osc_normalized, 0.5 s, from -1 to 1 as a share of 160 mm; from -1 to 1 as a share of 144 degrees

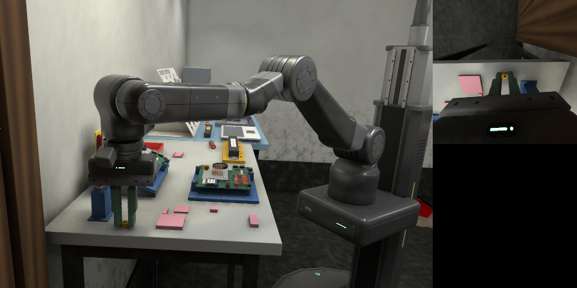R 810 53 18, 0 0 -100, 87 -49 0, 14. Camera 988 629 309, -53 -82 -24, -85 53 4

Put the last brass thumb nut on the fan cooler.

[-0.086, -0.020, 0.266, 0.000, -0.002, 0.038, 0.99]
